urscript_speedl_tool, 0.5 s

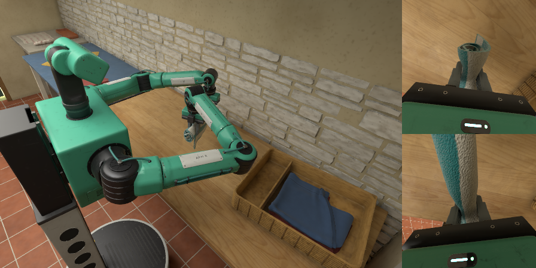R -7 718 933, 0 100 0, 92 0 -40, 29. L 67 715 1103, 1 100 0, 92 -1 -40, 28. Base. Camera 915, 2 62 79, 100 -4 0

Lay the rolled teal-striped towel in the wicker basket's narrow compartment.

speedl(in_tool([0.000, 0.001, 0.000, 0.00, 0.00, 0.00]), a=5) # right
rq_move(190) # right
speedl(in_tool([0.000, 0.001, 0.000, 0.00, 0.00, 0.00]), a=5) # left
rq_move(192) # left
set_base([0.133, -0.255, -0.304])
